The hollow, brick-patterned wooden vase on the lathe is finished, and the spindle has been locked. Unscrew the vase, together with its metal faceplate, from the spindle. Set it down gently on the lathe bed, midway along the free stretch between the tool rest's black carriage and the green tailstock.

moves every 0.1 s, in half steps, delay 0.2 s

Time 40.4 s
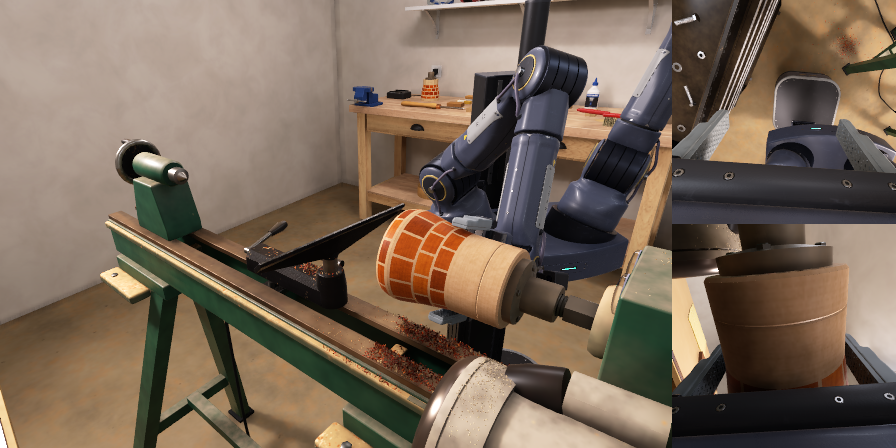C524 R534569362436470430520405523110e590523438 L669547420500600500400500494110e691502495

R504516501561498446500
R506514501552498452500
R507512502550498453500e423486538
R505510505551498455500e411498516
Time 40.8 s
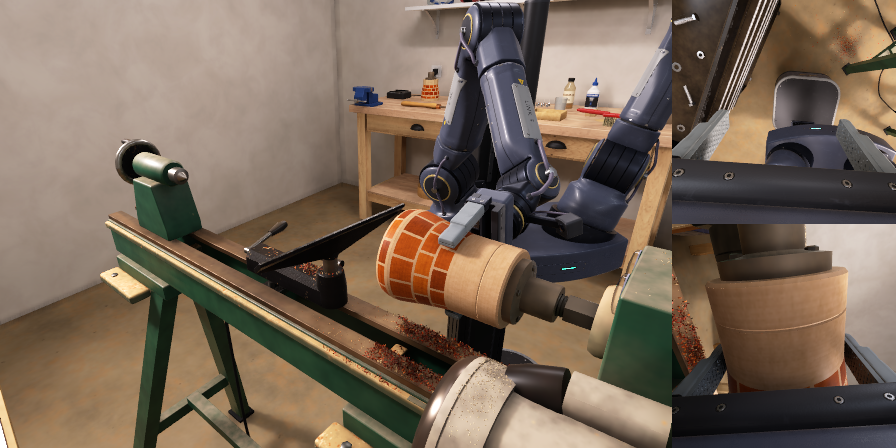C524 R534572362435530430479405478110e572504462 L669547421500600500400500494110e691502494

R504510509551498455500e411508499
R503510514554500452500e427518479
R502510518561500446500e450526457
R503510522566498441500e465536432
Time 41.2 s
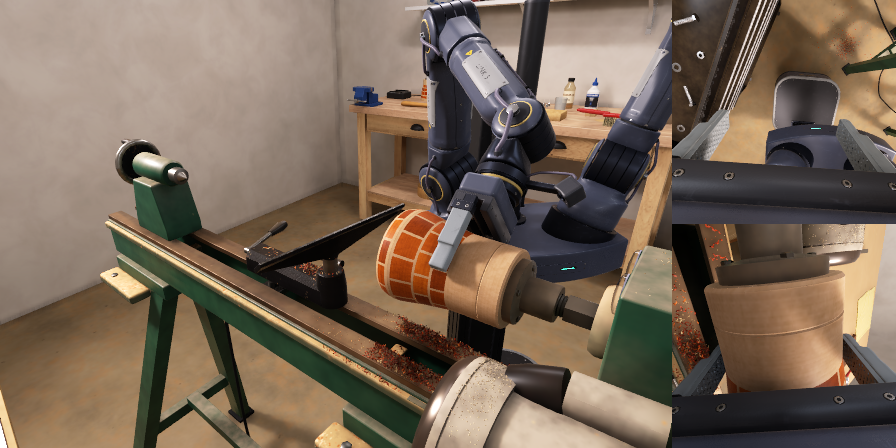C524 R535574363456576452449435444110e552504465 L669547421500600500400500494110e691502494

R504510524569498436500
R502506526566498441460
R501502522553498450460
R499502521539498466460
